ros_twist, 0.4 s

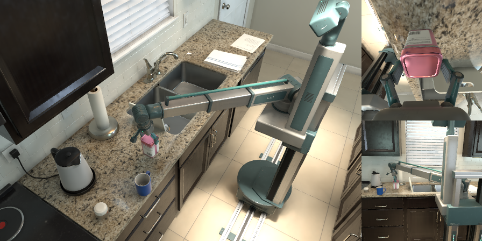R 581 687 151, 0 -21 -98, 100 -2 0, 81. Camera -81 1452 1281, 37 -61 -70, -85 -53 1

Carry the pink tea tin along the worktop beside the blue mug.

twist: {linear: {x: 0.029, y: 0.127, z: -0.071}, angular: {x: -0.01, y: 0.00, z: 0.03}}
gripper: {position: 0.071}
